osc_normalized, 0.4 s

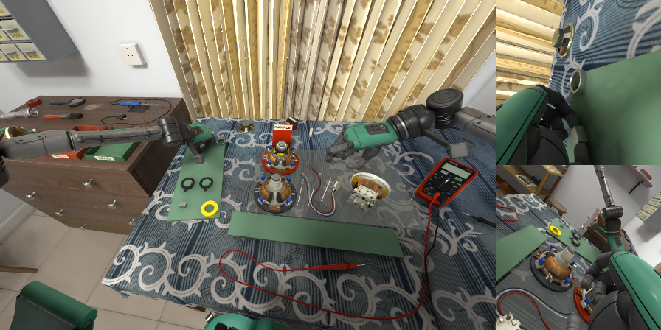R 543 -75 106, -9 33 -94, -26 90 34, 22, tips 17 21 106, 17 73 108, 6 44 74, -10 40 66, -22 39 59. L 621 389 8, 23 41 -88, -90 44 -4, 9, tips 17 -29 106, 18 -64 107, 7 -43 74, -10 -40 66, -21 -39 60. Base. Head 18 36. Camera 171 27 474, 63 25 -73, 30 -95 -6

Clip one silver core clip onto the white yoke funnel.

[0.000, 0.000, 0.000, 0.000, 0.000, 0.000, 0.54, 0.000, 0.000, 0.000, 0.000, 0.000, 0.000, 0.000, 0.000, 0.000, 0.000, 0.000, 0.000, 0.000, 0.000, 0.000, 0.000, 0.000, 0.000, 0.000, 0.000, 0.000, 0.91, 0.006, -0.028, -0.010, 0.005, 0.019, -0.010, 0.000, 0.002, -0.008, 0.000, -0.004, -0.014, -0.001, -0.007, -0.013, 0.000, 0.000, 0.000, 0.000, 0.000]
